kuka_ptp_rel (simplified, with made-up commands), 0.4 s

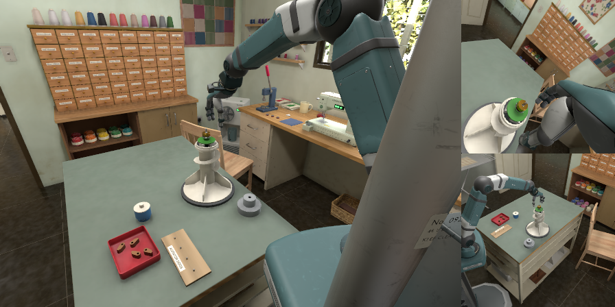R joints -21 26 90 28 0, 645 238 342, 0 0 -100, 94 35 0, 68, tips 16 5 124, 21 87 126, 4 88 126. Torso joints 693. Base. Camera -176 328 635, 87 -16 -46, -17 -99 2

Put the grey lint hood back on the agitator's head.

PTP_REL {A1 3.38, A2 -3.23, A3 20.57, A4 -17.23, A5 0.07}
GRIP(51.0)
SET_thumb({thumb_x 0.1, thumb_y 8.7, thumb_z 0.0})
SET_index({index_x 0.0, index_y -3.9, index_z -0.1})
SET_middle({middle_x 0.0, middle_y -2.4, middle_z -0.4})
